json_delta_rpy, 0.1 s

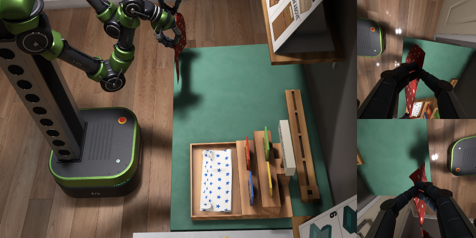R 531 -92 267, 22 6 -97, -97 7 -22, 0, tips 0 -5 147, 12 5 147, -12 6 147. L 529 94 268, 22 -6 -97, 97 8 22, 0, tips 0 5 147, 12 -5 147, -12 -5 148. Base. Camera 675 -1298 1433, -8 58 -81, 100 1 -9

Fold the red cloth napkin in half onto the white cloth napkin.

{}
